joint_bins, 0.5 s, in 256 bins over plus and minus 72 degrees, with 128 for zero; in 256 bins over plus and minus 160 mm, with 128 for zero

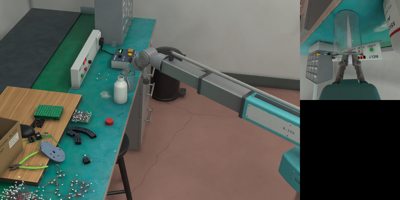R joints 80 189 189 0 -46 0, 215 -980 96, 12 -69 -72, 99 16 1, 8. Torso joints 486. Camera 1305 529 1156, -53 -65 -55, -79 61 5

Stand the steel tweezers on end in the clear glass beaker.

128 128 128 128 129 128 86 130
